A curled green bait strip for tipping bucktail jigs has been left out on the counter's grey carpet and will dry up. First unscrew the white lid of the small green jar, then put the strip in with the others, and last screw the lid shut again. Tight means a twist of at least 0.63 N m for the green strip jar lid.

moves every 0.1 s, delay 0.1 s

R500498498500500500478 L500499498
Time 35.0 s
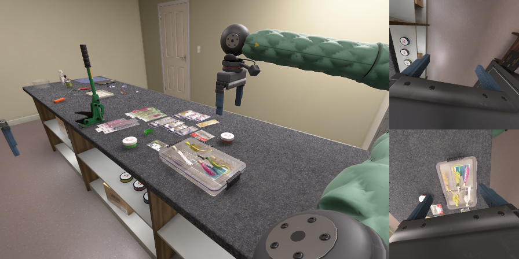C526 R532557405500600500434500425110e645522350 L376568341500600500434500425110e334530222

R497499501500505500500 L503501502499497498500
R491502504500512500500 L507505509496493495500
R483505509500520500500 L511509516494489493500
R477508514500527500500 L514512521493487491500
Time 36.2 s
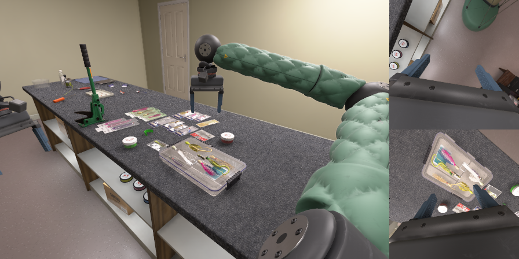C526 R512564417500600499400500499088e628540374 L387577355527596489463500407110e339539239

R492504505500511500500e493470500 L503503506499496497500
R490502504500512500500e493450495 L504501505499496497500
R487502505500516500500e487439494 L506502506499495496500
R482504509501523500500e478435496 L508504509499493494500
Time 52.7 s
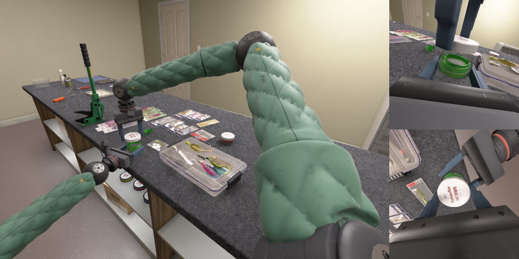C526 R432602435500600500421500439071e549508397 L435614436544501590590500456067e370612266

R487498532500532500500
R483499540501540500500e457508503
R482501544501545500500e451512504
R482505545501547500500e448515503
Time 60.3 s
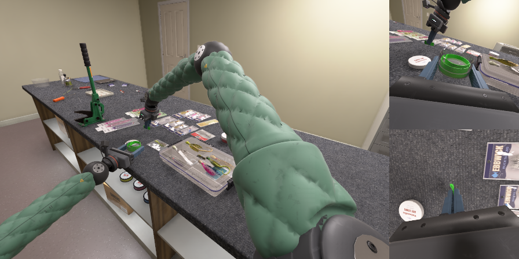C526 R431621501470593519553500585002e518515398 L436614436544501590590500456067e370611266

R501449492e504492497
R501451481e512487496
R502459468e519484495
R502474454e522484495
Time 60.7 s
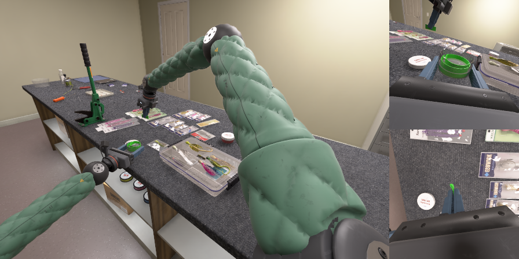C526 R431602496470593519553500585002e525504394 L436614436544501590590500456067e370612266

R502489447500500500500e524490497
R502497443e520491496
R501499444e518494497
R502500444e519499499
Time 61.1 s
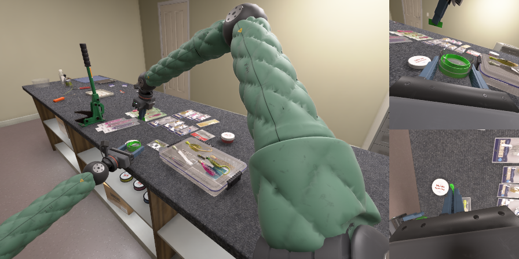C526 R432597475469593519553500585002e538493390 L435614436544501590590500456067e370612266

R502500444e517499499
R502499446e515500499
R502498449e511501500
R502499453e508502501
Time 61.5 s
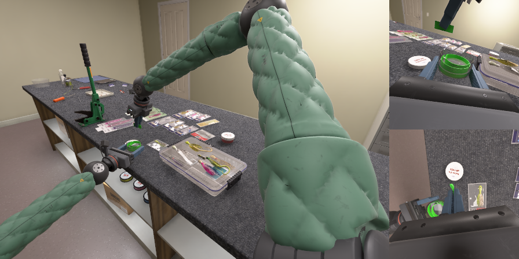C526 R433598453469593519553500585002e548487387 L435614436544500590590500456067e370612266

R501500458e508506503
R501501465e504507504
R502503471
R501506480
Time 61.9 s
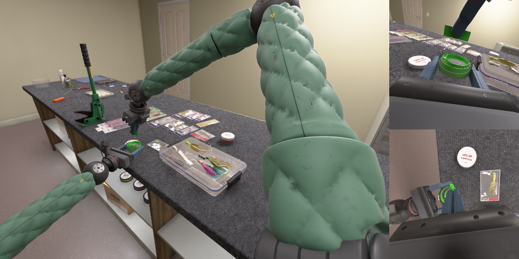C526 R433599437470593519553500585002e554486385 L435614436544501590590500456067e370612267

R500508486
R500505493
hold
R501499499
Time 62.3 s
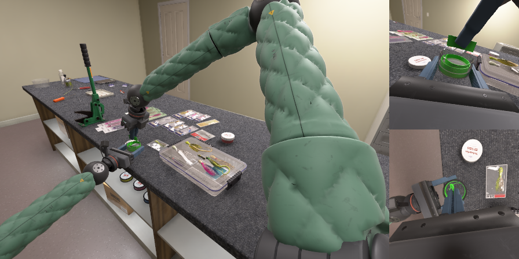C526 R433602433470593519553500585002e553484384 L435614436544500590590500456067e370612267

hold
R500498498
hold
hold
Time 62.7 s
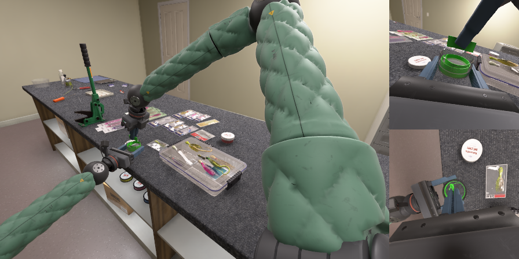C526 R433602433470593519553500585002e553484384 L435614436544501590590500456067e370612267

hold
R501502499499500499500
R502505499498500497500
R502507500498500496500
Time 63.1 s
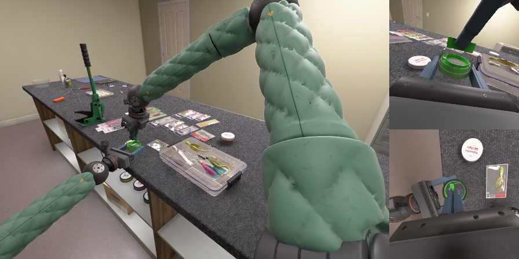C526 R433603433471594518553500585002e553485385 L435614436544501590590500456067e370612267

R501507499498500496500
R502506499498500496500
R502506499498500496500
R501506500
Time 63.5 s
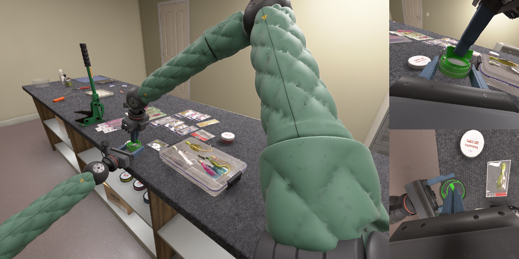C526 R434606434476596515553500585002e550486386 L435614436544501590590500456067e370612266

R500506500499500499500
R499506499
R499505499500500500512
R500502499
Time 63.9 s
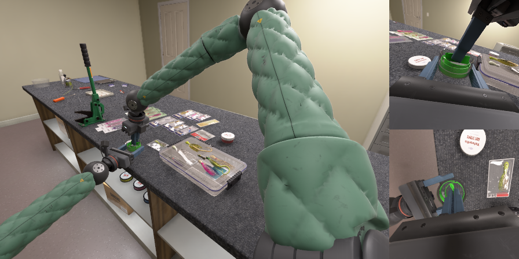C526 R434610434478597513553501585002e548488387 L435614436544501590590500456067e370612266

hold
hold
hold
R500498498
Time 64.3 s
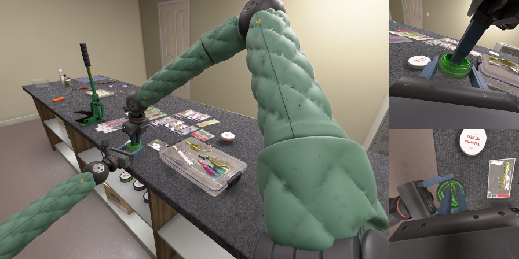C526 R434611434478597513553500585014e547488387 L435614436544501590590500456067e370612266

hold
hold
R500491498
R500483498
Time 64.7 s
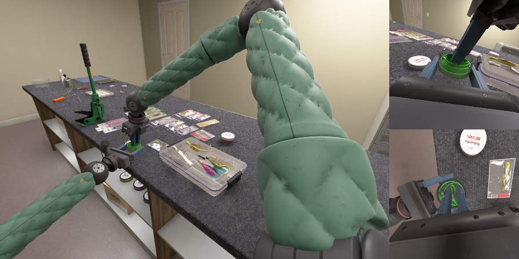C526 R434611434478597513553500585014e547488387 L435614436544501590590500456067e370612266

R500476499501498499500
R499475501501495498500
R496480509502487497500
R492488517503477495540
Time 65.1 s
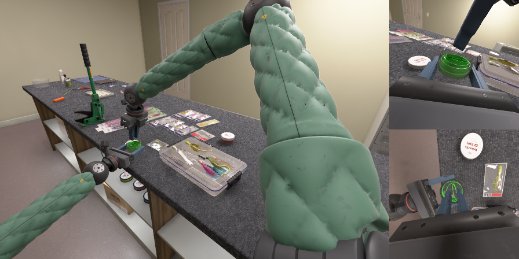C526 R433602435479597513549499587014e549486386 L435613436544500590590500456067e370612267

R487494528504465492540
R484497535505458490540
R483499537504455490540
R482498538503452490540
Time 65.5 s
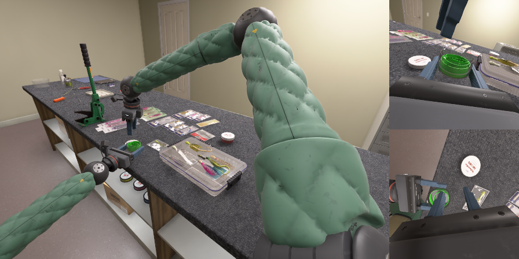C526 R428600448485598509499491600055e545495391 L435614436544501590590500456067e370612266

R483502536503452491525
R484508533502452492500
R488519525501454493500e460544514
R493528515500456494500
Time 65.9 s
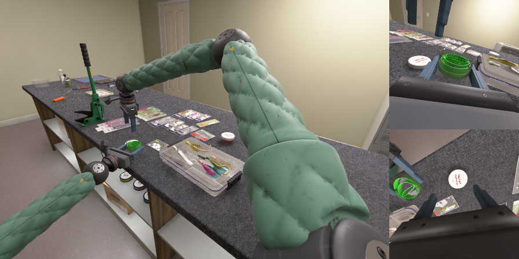C526 R421603463493600504434493575088e532507397 L436614436544500590590500456067e370611266

R498531506500462495500
R499526501499468496500
R500519498499477498500
R501513498500486499500e480513501
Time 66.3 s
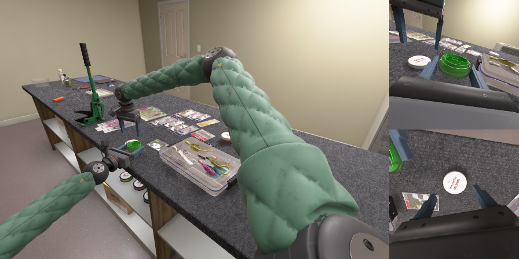C526 R420616466499600500405499532088e524519400 L436614436544501590590500456067e370611266

R501507498500493499500
hold
R501500499
R501499499
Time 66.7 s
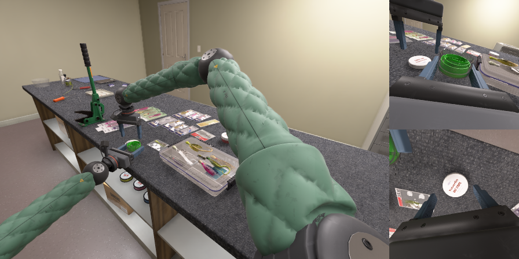C526 R420619466500600500403500523088e522520400 L436614436544500590590500456067e370611266

hold
hold
hold
R499506499e481509499
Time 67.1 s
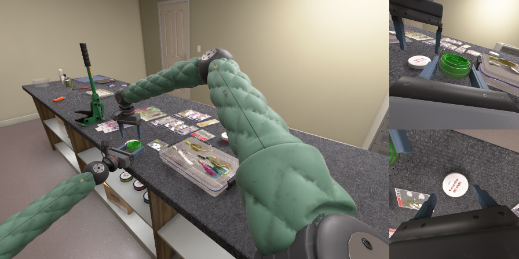C526 R420619466500600499403500524088e522520400 L436614436544501590590500456067e370611266

R498515499e475509498
R498519499e471508497
R499518499e472508497
R500515499e474509497
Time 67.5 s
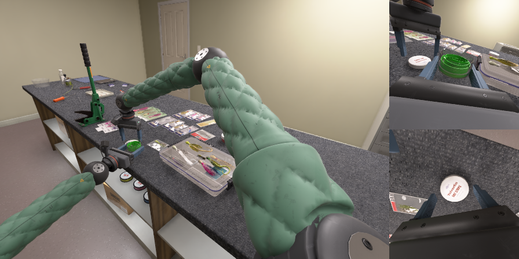C526 R419626466500600499403500524088e517519399 L436614436544501590590500456067e370612266

R500511499e478511498
Re483513500
R500500498
R501498498
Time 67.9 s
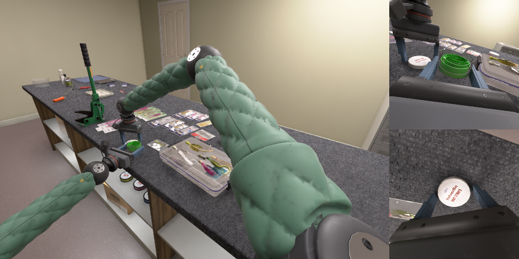C526 R419631466500600499403500524088e512518398 L436614436544501590590500456067e370611266

R501498498500500500460
R501497499500500500460
R500498498501500500460
R500498498501500500460
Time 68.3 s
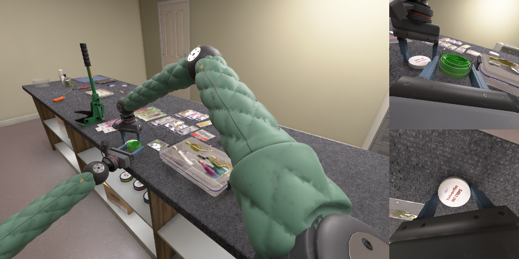C526 R419631466500600499403500524072e512518398 L436614436544501590590500456067e370611266

R500498498500500500490
R500498499500500500490
R500498499500500500490
hold
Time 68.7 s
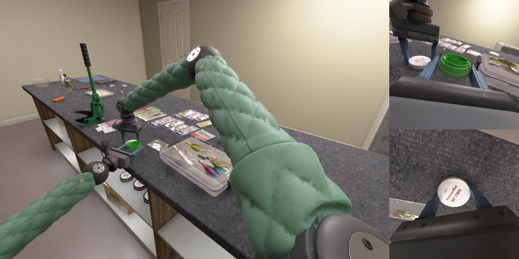C526 R419631466500600500403500524072e512518398 L436614436544501590590500456067e370611266

hold
hold
hold
hold
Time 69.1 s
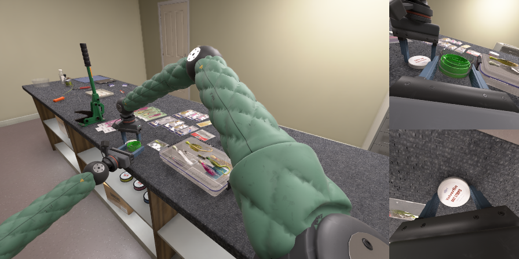C526 R419631466500600499403500524072e512518398 L436614436544501590590500456067e370611266

hold
R501488498
R501478498501499500500
R501467498501492500500
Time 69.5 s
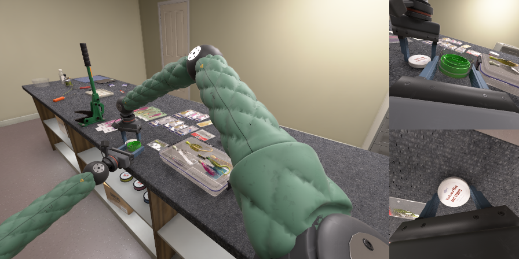C526 R419628466500600500403500523072e513517397 L436614436544501590590500456067e371611266

R500461498500485500500
R501454496499479500500
R503448491500474500500
R510454478500472500500
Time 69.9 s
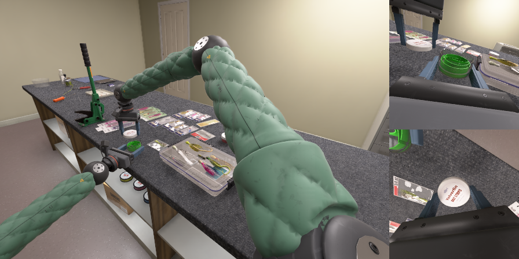C526 R420612465500600500400500500072e517511396 L436614436544501590590500456067e370611266

R515465464500473500500
R518480456500473500500
R519492454500475499500
R518500458499478499500
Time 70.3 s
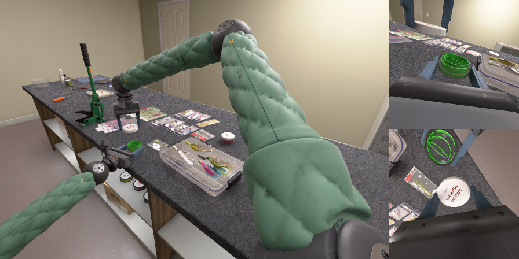C526 R425600451499600501408500461072e531501394 L436613436544500590590500456067e370611266

R515501463499481500500
R513501468499484500500
R511500473500487500500
R508502479500492499500
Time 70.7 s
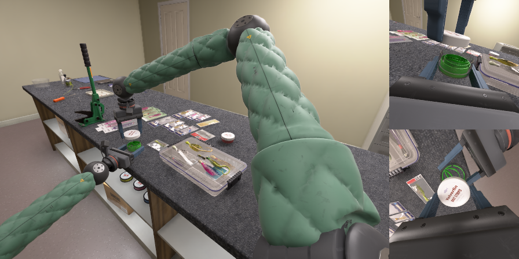C526 R431601437500600500421500438072e542499393 L435614436544501590590500456067e370612266

R505504486500497500500
R502503493500499500500
R501501497
hold
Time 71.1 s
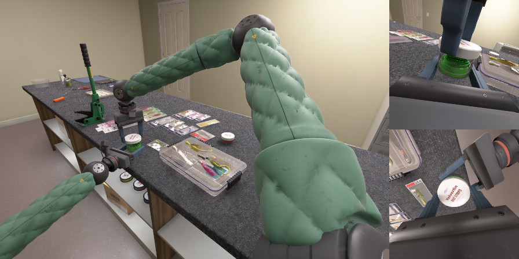C526 R433603433500600500425500434072e545499393 L435614436544501590590500456067e370612266

R500498498500500500500
hold
hold
hold
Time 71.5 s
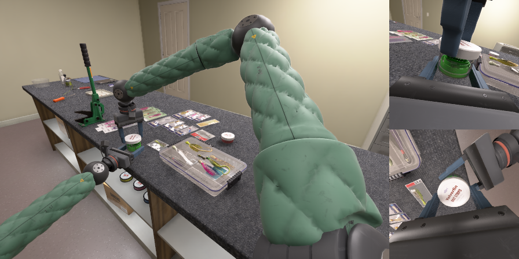C526 R433603432500600500425500434072e545499393 L435614436544501590590500456067e370612266

R501501499500500500504
R502505500
R502506500
R501505499
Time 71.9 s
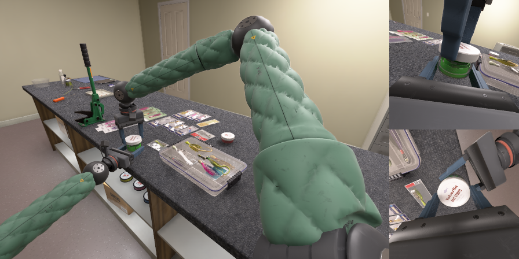C526 R434605433500600500425500434072e545499394 L435614436544501590590500456067e370612266

R500504498
R500503498
R500502498
R501502498
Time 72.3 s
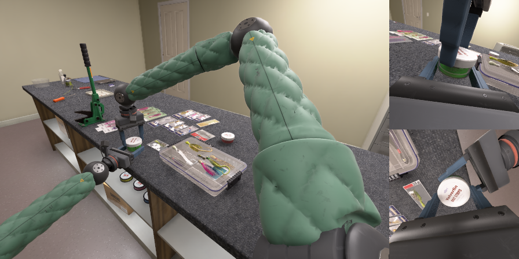C526 R433607433500600500425500434072e544500394 L435614436544501590590500456067e370612266

R501502498
R501502499500502500500
R500502499500510500500
R500501498500520500500
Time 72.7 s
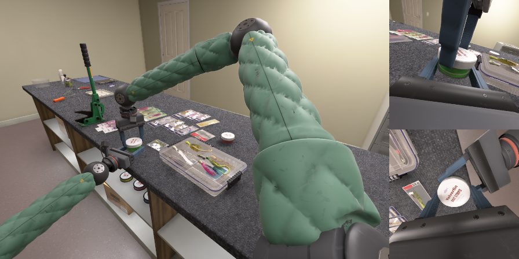C526 R433608433500600499423499436072e544501394 L435614436544501590590500456067e370612266

R501501498501532500500e485500500
R501501498501541500500
R501501498500549500500
R501501498500553500500
